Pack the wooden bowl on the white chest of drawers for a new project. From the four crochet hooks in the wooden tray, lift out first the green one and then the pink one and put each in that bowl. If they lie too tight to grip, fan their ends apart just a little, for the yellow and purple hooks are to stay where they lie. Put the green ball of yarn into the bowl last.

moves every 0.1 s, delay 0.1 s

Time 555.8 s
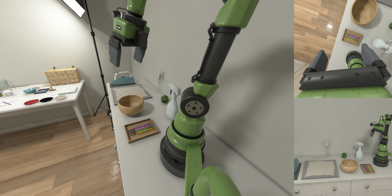C529 R482517338471593521562501579094

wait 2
R499502498499499500500
R497505495497499501500
R495509491494498501500
R492512487491497502500
R491515483489496502500
R489518480487496504500
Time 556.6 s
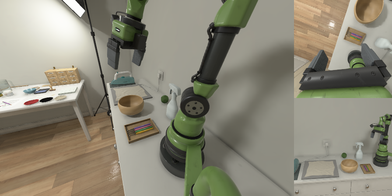C529 R480520335469594513559509580094

R488520477484496505500
R486521475482497506500
R485521474481499506500
R485522474481502507500
R485522476480505508500
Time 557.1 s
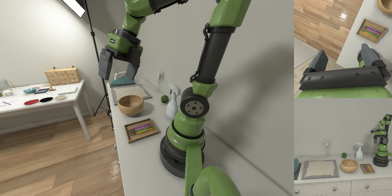C529 R474529324462592488554533577094

R486523480481508508500
R487524485482513508500
R489526492484517507500
R491527499486522505500
R493527508489526503500
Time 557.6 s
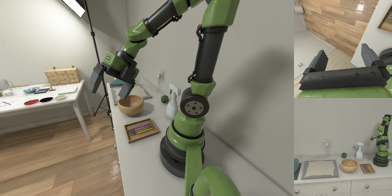C529 R468540317447580472560559554094

R493525515491529501500
R493523522494532500500
R494520527495534499500
R496519531496536497500
R501520533496538494500
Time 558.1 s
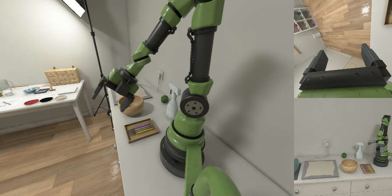C529 R465550325437577490575564514094

R507522533494540491500
R515524532491543490500
R521525530486548490500
R526525528482553491500
R528524526479558493500
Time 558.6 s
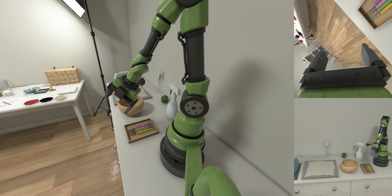C529 R470561340451586516573550454094

R530523523478561495500
R531522518477562496500
R532521513477562496500
R530520508477562496500
R528518503477561497500
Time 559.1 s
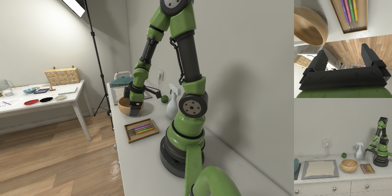C529 R484571348477595519502520402094

R525517499478561497500
R521515496478560498500
R517514494479559498500
R512512492480557499500
R508511492481554499500
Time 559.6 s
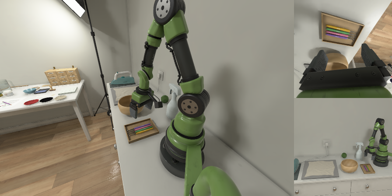C529 R494578347490599499421491439094

R505509493482552499500
R502508495483550499500
R499506497484548500500
R497505499485546501500
R495504502486543501500
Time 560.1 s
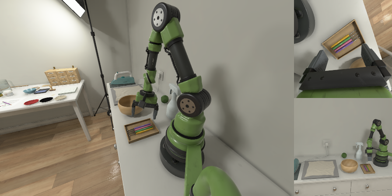C529 R495582344483597483402486516094

R495504504487540501500
R495503505489537501500
R495503506490534501500
R495503507491530502500
R496502508492527502500
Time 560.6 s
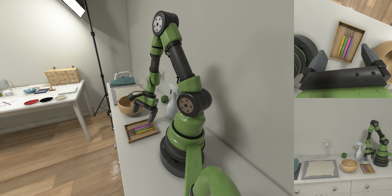C529 R493584346469593479429492570094

R497502508494523502500
R498501507495520501500
R498502506496516501500
R499501505496513500500
R499501504498509500500
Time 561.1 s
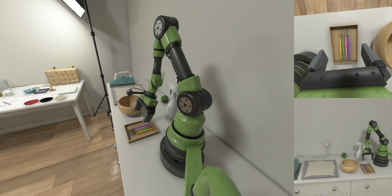C529 R491585349461590482456499590094

R499500502499505500500
hold
R500500500
hold
hold
R510519503500500500481
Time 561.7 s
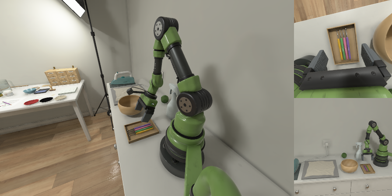C529 R491585350460590483462500592094

R520536506500500500471
R525544507
R523539507500500500491
R517532506
R512526504
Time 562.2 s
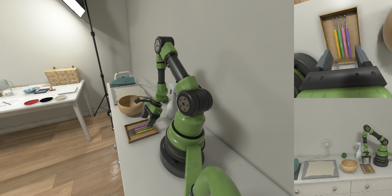C529 R500601353459590483462500592062

R507522503
R503518501500500500494
R501512501
R500506501500499500493
R499501501501498500500
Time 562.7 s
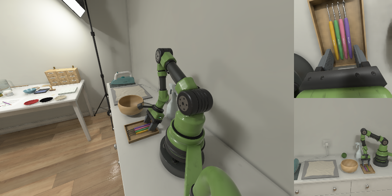C529 R502608354459590483462500592049

R499500501
hold
hold
R500500500500500500493
hold
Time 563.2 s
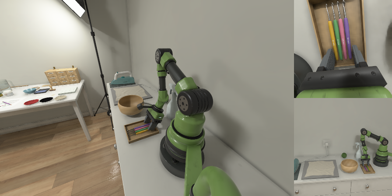C529 R501608354459590483460500592042

hold
hold
R500500500500500500494
hold
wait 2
R500499500500500500509
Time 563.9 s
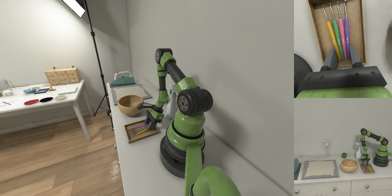C529 R501608354459590483460499592036

R500498500
R497491499
R492481496
R481477490498499503500
R469482483496498508500
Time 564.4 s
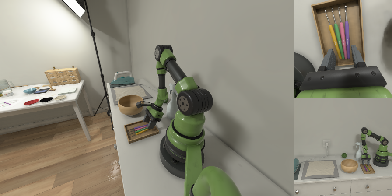C529 R499602353459589482460500592045

R459488477493498514500
R453488473492498517500
R459490476493498515500
R472494484495498510500
R486500492
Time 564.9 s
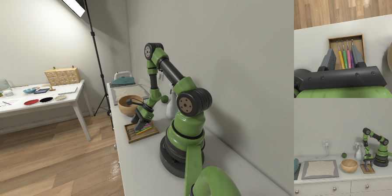C529 R481598343443578473457500590045

R495503497
R499504499
R500504500
hold
hold
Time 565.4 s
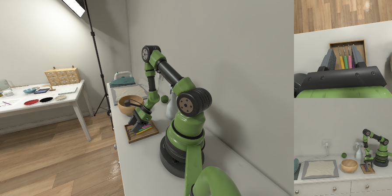C529 R480599342442577472457500590045

hold
R495505498500500500478
R490510495500500500463
R488513494
R489513494
R492511496
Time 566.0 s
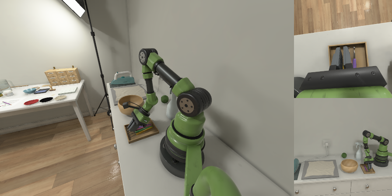C529 R477603341442577472457500590006

R495509498
R497508499
R498508499
hold
hold
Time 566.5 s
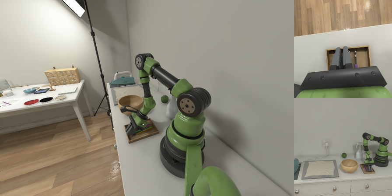C529 R475607340442577472457500590006

hold
R500500500500500500494
hold
hold
hold
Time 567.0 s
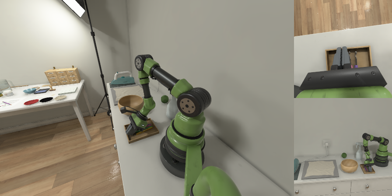C529 R475607340442577472457500590002

R500499500
R500493500
R500484500
R500470501
R498460505500502500500
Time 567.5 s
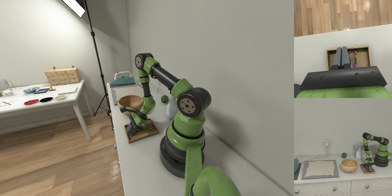C529 R475603340442577472457500590002

R492460518501508501500
R485466534501515503500
R480472548500522504500
R477475557500526505500
R478474561500527506500
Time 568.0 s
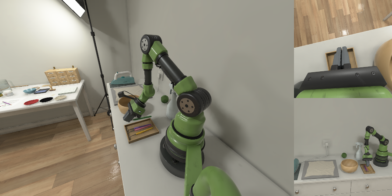C529 R470588352436575484475499597002

R480472562500527508500
R483466559499526509500
R486463554499524509500
R491472538500517507500
R495486522500510504500
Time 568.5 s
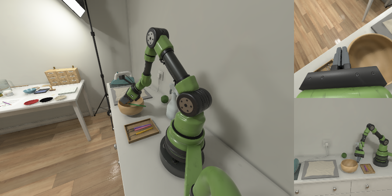C529 R462574378426567510513500599002

R498497509
R499502503
R500503501
R500503500
R500502500
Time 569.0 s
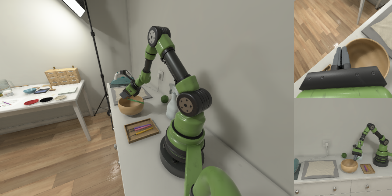C529 R461573381426565514519500598002

hold
hold
hold
R492502519
R485504537500499500500
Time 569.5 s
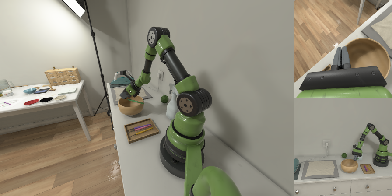C529 R461573383426565514518500598002

R483513544500499499500
R487521537
R493530523
R498536511
R501538503
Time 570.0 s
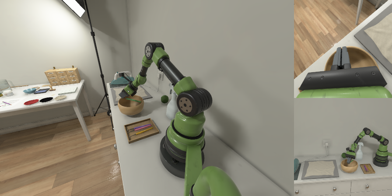C529 R455583396426566513517500598002

R502536500500500498500
R501530500499500495500
R500525500499500492500
R499521500499500490500
R499519500499500489500
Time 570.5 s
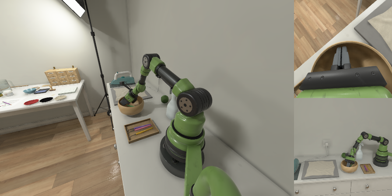C529 R456597397431572512517500598002

R499513500499500492500
R500507500499500496510
R500502500499500499508
hold
hold
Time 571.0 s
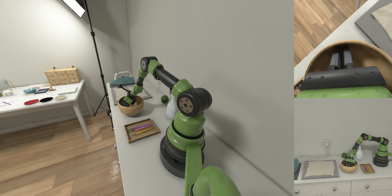C529 R455600396436576511517500599009

hold
hold
R505485499
R511470498500500499500
R518455497500500497500
R522451493500499496508
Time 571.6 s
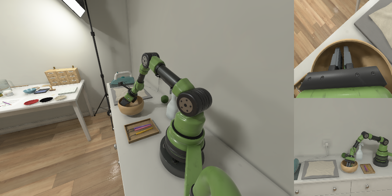C529 R459592396437577511517500599009

R521455482501493497500
R517465469502487499517
R513481455503481501500
R511495445503477503516
R512508439502476503500
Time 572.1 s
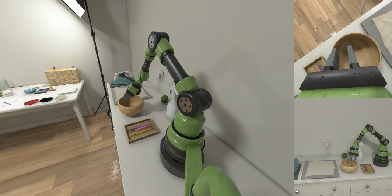C529 R466578382437578502498496600033

R515515438500478503507
R518520440499480501500
R521523442498482500506
R523527444497484499500
R523529448496486498500
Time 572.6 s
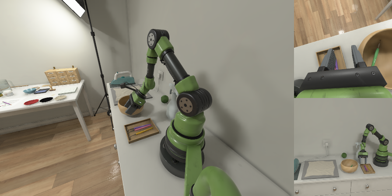C529 R474587356438576483469496595046

R518529462496491498500
R510527479
R504521491499498499500
R502515497
R501509499
